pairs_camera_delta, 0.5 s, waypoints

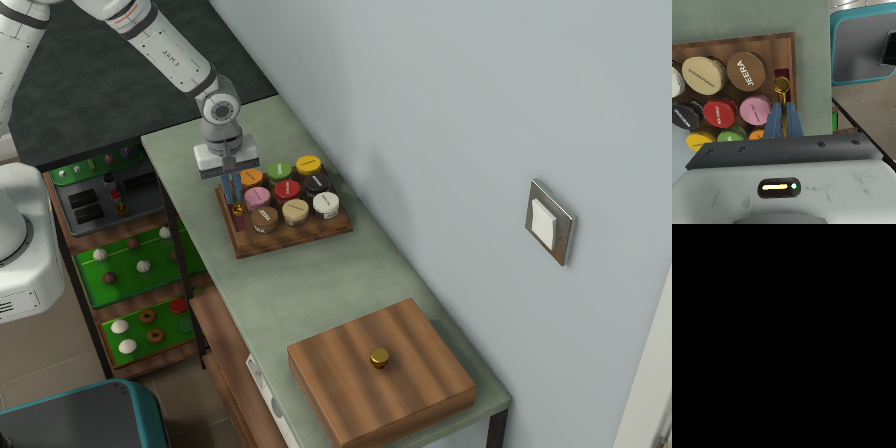R -197 -55 1688, 5 73 69, -95 24 -19, 7. Base. Camera 1186, -4 -73 -68

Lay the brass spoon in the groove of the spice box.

position x=+2 y=+27 z=+26 grip=-7
